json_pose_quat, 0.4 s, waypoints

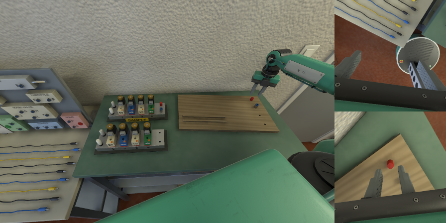R 488 -703 75, -1 0 -100, -73 -68 1, 30. L 382 447 290, 0 0 -100, 0 -100 0, 110. Base. Head -20 49. Camera 127 -28 565, 62 -23 -75, -34 -94 0
{"right": {"position": [0.488, -0.703, 0.075], "rotation": [0.004, 0.917, -0.399, -0.005], "gripper": 0.030}, "left": {"position": [0.382, 0.447, 0.290], "rotation": [0.000, 1.000, 0.000, -0.001], "gripper": 0.110}, "base": [0.000, 0.000, 0.000], "head": [-0.350, 0.849]}

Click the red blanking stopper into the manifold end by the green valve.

{"right": {"position": [0.487, -0.702, 0.036], "rotation": [0.000, 0.917, -0.399, -0.006]}}
